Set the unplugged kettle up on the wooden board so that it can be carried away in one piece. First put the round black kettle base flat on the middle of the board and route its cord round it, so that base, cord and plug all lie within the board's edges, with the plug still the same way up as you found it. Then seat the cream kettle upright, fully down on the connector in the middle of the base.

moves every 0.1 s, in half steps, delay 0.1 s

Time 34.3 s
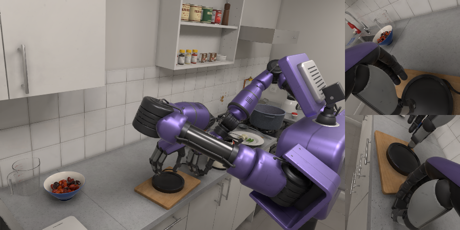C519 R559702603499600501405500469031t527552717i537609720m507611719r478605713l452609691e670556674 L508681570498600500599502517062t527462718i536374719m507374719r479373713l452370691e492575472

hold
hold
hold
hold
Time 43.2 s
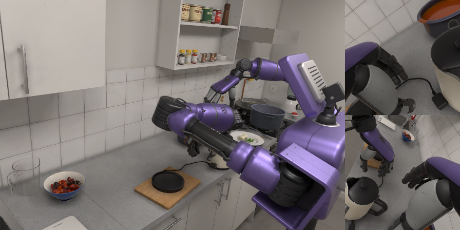C519 R591631678500600500412500452165t526486717i537677719m507678720r478679713l452676683e739573695 L565684623499600510581506442060t526461718i537375720m507375719r478374713l452371691e508584515

L558508511502490499500
L539508505500494497500
L524506502
L513500500
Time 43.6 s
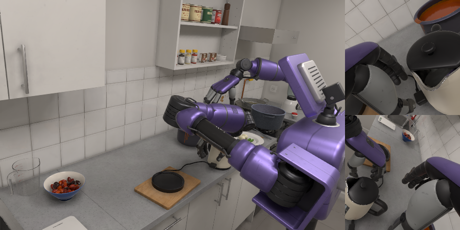C519 R592631677500600500412500452165t526486717i537677719m507678720r478679713l452676683e739573695 L578686626499599511586507450060t526461718i537375720m507375719r478374713l452371691e517587529

L504498499
L502498499502500499500
hold
L503498498500500500500
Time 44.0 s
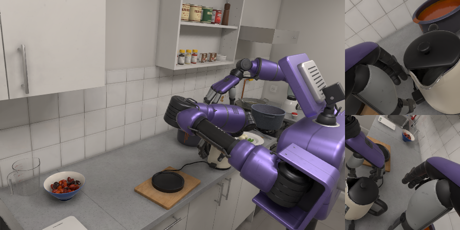C519 R591631677500600500412500452165t526486717i537677719m507678720r478679713l452676683e739573695 L579686626500599511586506450060t526461718i537375720m507375719r478374713l452371691e518588529

L503498498
L504502499
L506510501500502500500i500501500e493512498
L508520501500506500500e494516499
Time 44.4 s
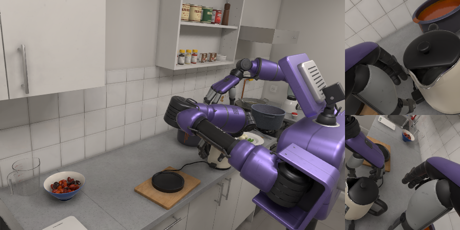C519 R591631677500600500412500452165t526486717i537677719m507678720r478679713l452676683e739573695 L580687626500599511586506450060t526461718i537375720m507375719r478374713l452371691e518588529

L510526503500506500500t500499500m500501500r500501500
L512532503500506500500
L511534504502506499500
L508532501502504499500
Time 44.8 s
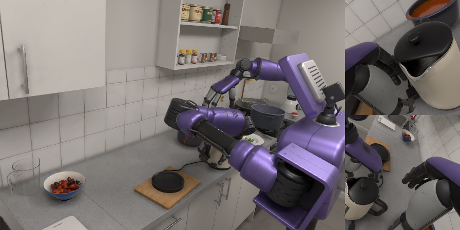C519 R591631677500600500412500452165t526486717i537677719m507678720r478679713l452676683e739572695 L582694628500599510584505445058t526461718i537376720m507376719r478375713l452371691e518590531

L504528499t500499500i500501500r500501500l500501500
L504522499m500501500e494520499
L504516499
L503508500501500502500
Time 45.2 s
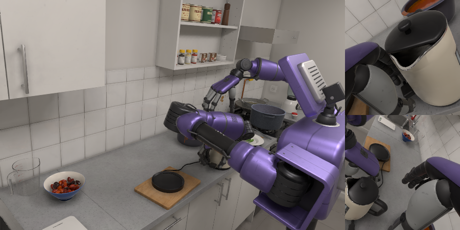C519 R591631677500600500412500452165t526486717i537677719m507678720r478679713l452676683e739573695 L583700628501599511583505444057t526460718i537377720m507377719r478376713l452372691e518595532

L502506499
hold
hold
hold
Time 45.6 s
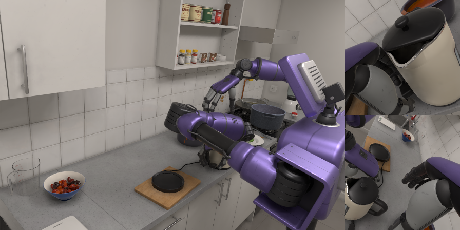C519 R591631677500600500412500452165t526486717i537677719m507678720r478679713l452676683e739573695 L582701628500599511583506444057t526460718i537377720m507377719r478376713l452372691e519595532

Lt500492500i500509500m500508500r500508500l500508500
Lt500488500i500513500m500512500r500512500l500511500
Lt500488500i500513500m500512500r500512500l500512500
Lt500501500i500506500m500505500r500505500l500506500
Lt501499499i500503499m500500499r500506500l500507500
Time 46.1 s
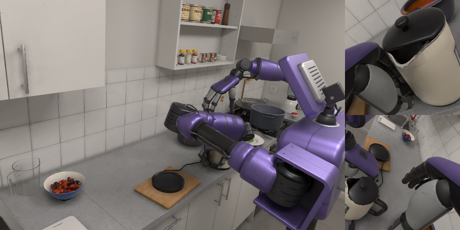C519 R591631677500600500412500452165t526486717i537677719m507678720r478679713l452676683e739573695 L582701628500599511583506444038t526451718i537386720m507388719r478387713l452383692e519595532

Lt501492498i499506498m500500499
Lt502483497i499507498m500502499
Lt502481495i499510497m500504499
Lt502483496
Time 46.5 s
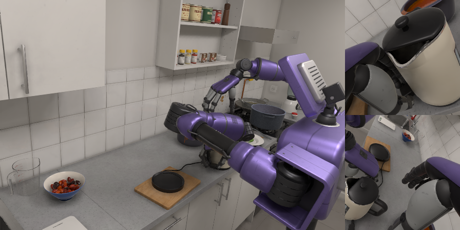C519 R591631677500600500412500452165t526486717i537677719m507678720r478679713l452676683e739573695 L583701628500599511583506444036t526450718i537387720m507389719r478393713l452390692e519595532

Lt502483496i500513497m500505499r500501500l500502500
hold
hold
hold
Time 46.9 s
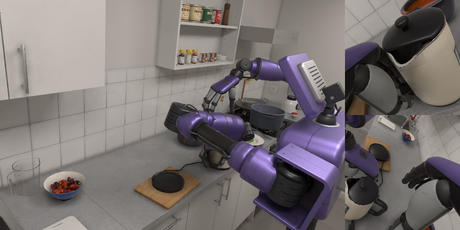C519 R591631677500600500412500452165t526486717i537677719m507678720r478679713l452676683e739573695 L582701628500599511583506444035t526450718i537387720m507389719r478394713l452391692e519595532

L502494496500502500500
L500490493500506500500
L496484488500512500500
L491480482500518500500
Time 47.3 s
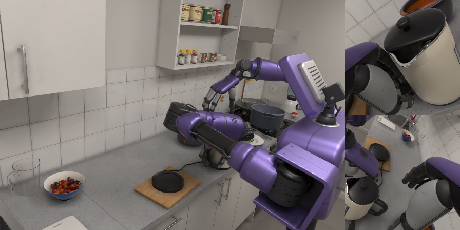C519 R591631678500600500412500452165t526486717i537677719m507678720r478679713l452676683e739573695 L582700627500599511581506442035t526450718i537388720m507390719r478394713l452391692e518595531

L487476473500524497500
L482476463500530497500e440488422
L478480459500534500500e435488411
L476482455499536498500e437496405
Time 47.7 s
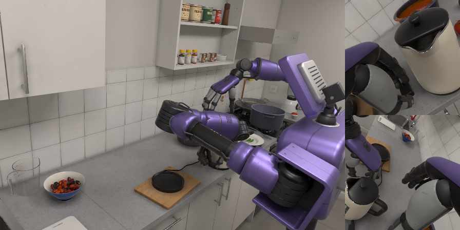C519 R591631677500600500412500452165t526486717i537677719m507678720r478679713l452676683e739573695 L579696621502599511567507426035t526450718i538388720m507389719r478394713l452392692e509590520

L476484453500536497500e439502398
L475486451500536497500e440508392
L474488449500536497500e445508388
L473490448500534497500e452506388
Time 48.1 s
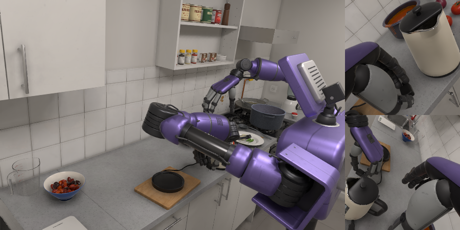C519 R591631677500600500412500452165t526486717i537677719m507678720r478679713l452676683e740573695 L573693611504599509543506410035t526450718i538388720m507389719r478394713l452392692e498587499

L473494445500534497500e458508389
L472494443500536497500
L469494443498536497500
L471496442498534497500
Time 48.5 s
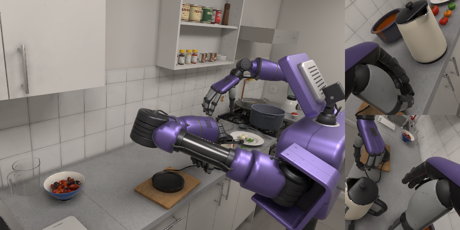C519 R591631677500600500412500452165t526486717i537677719m507678720r478679713l452676683e739573695 L567692598507600506511506401035t526450718i538388720m507389719r478394713l452392692e488586470

L470496445500534497500e488492409
L471496442500534497500e496484420
L473496445499532498500e500476434
L475496451499528498500e506466452
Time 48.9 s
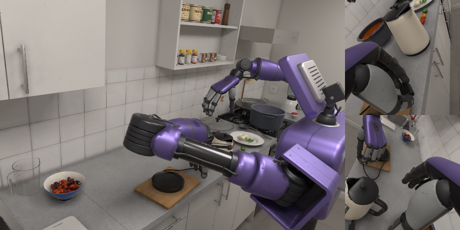C519 R591631677500600500412500452165t526486717i537677719m507678720r478679713l452676683e739573695 L560692586509599505483506402035t526450718i538388720m507389719r478394713l452392692e487582450

L473498455499524498500t501483496i499511497m500506498e508474464
L473498458497522500500e498508464
L473500458497524500500e488550464
L472502453497526500500e483580458
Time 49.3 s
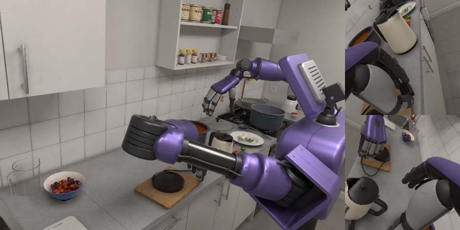C519 R591631678500600500412500452165t526486717i537677719m507678720r478679713l452676683e739573695 L555692577510599504466507406035t526450718i537388720m507390719r478394713l452392692e488580440

L469504446496530498500e483598455
L462504441496532498500e489590463
L459504440496534498500e493578470
L456504443496536498500e495562486
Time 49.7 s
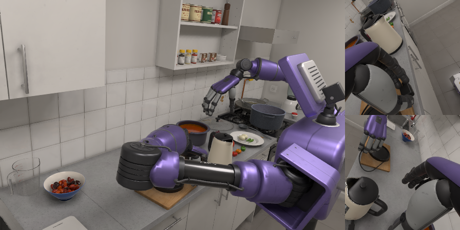C519 R591631677500600500412500452165t526486717i537677719m507678720r478679713l452676683e740573695 L548693565510600501444507417035t526450718i537388720m507390719r478394713l452392692e485596426

L454504447496536498500e496544501
L454502452494534499500e495530516
L454504457493536500500e492520536
L452504461493536500500e491514544
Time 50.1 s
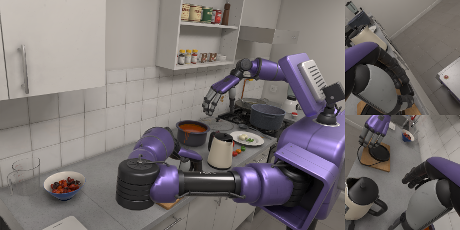C519 R591631677500600500412500452165t526486717i537677719m507678720r478679713l452676683e740573695 L536694553510599499420508440035t526450718i537388720m507390719r478394713l452392692e486607418

L450502468493536500500e488508554
L450502470491536502500
L451502475492536503500
L454502482492536503500
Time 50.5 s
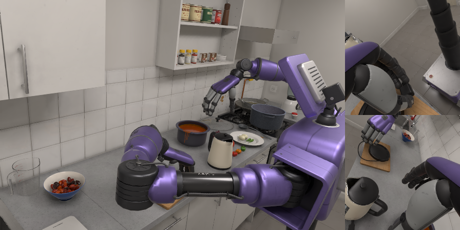C519 R591631677500600500412500452165t526486717i537677719m507678720r478679713l452676683e740573695 L526694546510599497408508461035t526450718i537388720m507390719r478394713l452392692e485609421

L458500484492532503500
L467500487494524505500e491500564
Re471500505 L480500490495516504500e494496555
L490500493495510504500t502484496m501506497
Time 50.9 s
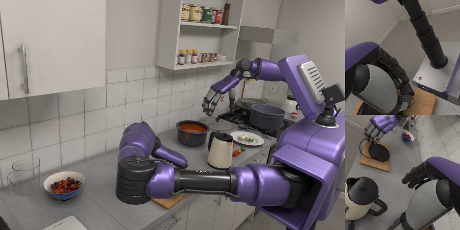C519 R591631677500600500412500452165t526486717i537677719m507678720r478679713l452676683e740573695 L518695543509599494402508482035t526450718i537388720m507390719r478394713l452392692e484610429

hold
hold
hold
hold
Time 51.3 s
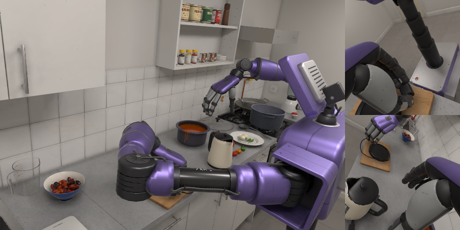C519 R591631677500600500412500452165t526486717i537677719m507678720r478679713l452676683e739572695 L517695543508599492401507485035t526450718i537388720m507390719r478394713l452392692e483609431

hold
hold
L499498498
hold
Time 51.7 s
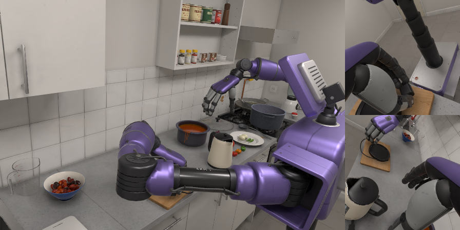C519 R591631677500600500412500452165t526486717i537677719m507678720r478679713l452676683e739572695 L516695543507599492401506485035t526450718i537388720m507390719r478394713l452392692e483609431

hold
hold
L499498498501504502500
L496498501500508500500
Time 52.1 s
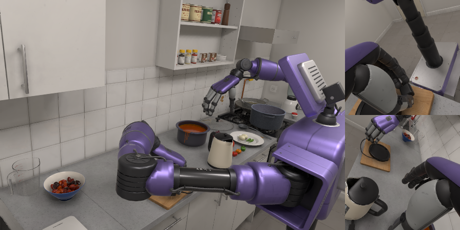C519 R591631677500600500412500452165t526486717i537677719m507678720r478679713l452676683e739572695 L516695543507599492401506485035t526450718i537388720m507390719r478394713l452392692e483609431

L488498504500516500500
L481500505498522501500
L476502505498528501500
L473500508498534501500e498500590
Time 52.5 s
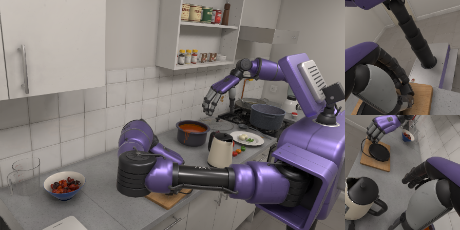C519 R591631677500600500412500452165t526486717i537677719m507678720r478679713l452676683e739572695 L512695544507599492400507499035t526450718i537388720m507390719r478394713l452392692e483609437

L470500507497534502500
L470500510498534504500
L473502513498536504500
L474500515496536505500
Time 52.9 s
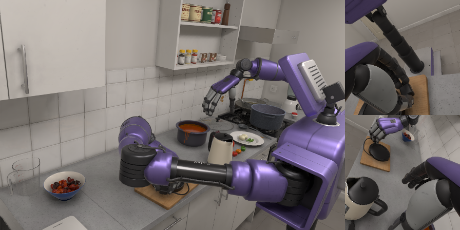C519 R591631677500600500412500452165t526486717i537677719m507678720r478679713l452676683e740572695 L505695546506599491404508525035t526450718i537388720m507390718r478394713l452392692e483609449

L475500517498534507500e509500591
L478498517498534507500e512496591
L479498516498532507500e513500583
L482496519499528506500e515486576
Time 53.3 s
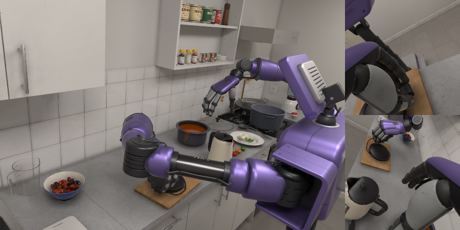C519 R591631677500600500412500452165t526486717i537677719m507678720r478679713l452676683e739573695 L499696550503599490413508549035t526450718i537388720m507390718r478394713l452392692e484609462

L487500513499524506500e515484569
Re471502505 L490496510499518506500e515482562
L494498505499512506500t500484496m500506497e512488549
L495496504501508504500e511490544
